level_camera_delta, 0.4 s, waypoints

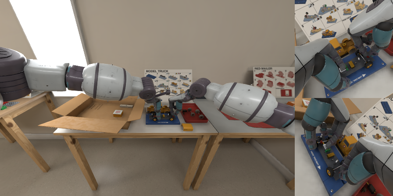R 179 419 568, -3 100 -2, -57 0 82, 0, tips 21 48 152, 25 64 155, 9 55 86. L 75 410 543, 21 97 -11, -11 -9 -99, 16, tips 21 -32 154, 23 -83 154, 8 -54 93. Base. Head 0 28. Camera 469, 0 47 88, 100 0 0

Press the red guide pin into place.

R501512501500500500500t501509498i501491498m500500496 L500508499498500500502t500500500i499495502m500500500 B500500500
